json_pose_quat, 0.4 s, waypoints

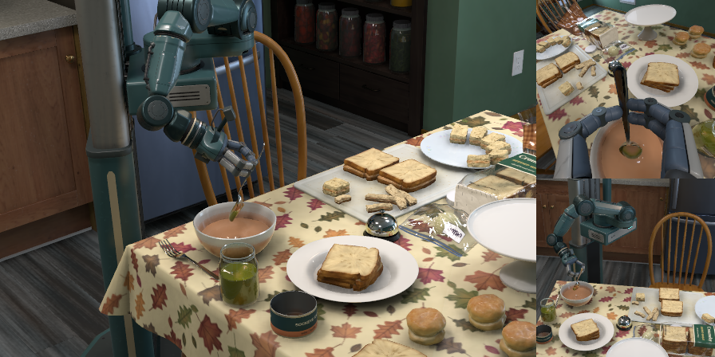R 213 -361 196, 84 -8 -53, -14 -99 -8, 5, tips 0 -11 109, 10 8 110, -10 8 109. Camera 89 -2007 918, 8 91 -41, 99 -11 -3
{"arm": {"position": [0.213, -0.361, 0.196], "rotation": [0.001, -0.871, 0.082, -0.484], "gripper": 0.005, "thumb": [0.000, -0.011, 0.109], "index": [0.010, 0.008, 0.110], "middle": [-0.010, 0.008, 0.109]}}

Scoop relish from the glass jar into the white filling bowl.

{"arm": {"position": [0.190, -0.352, 0.179], "rotation": [-0.006, -0.825, 0.071, -0.561], "gripper": 0.000, "thumb": [0.000, -0.007, 0.106], "index": [0.010, 0.005, 0.108], "middle": [-0.010, 0.006, 0.108]}}
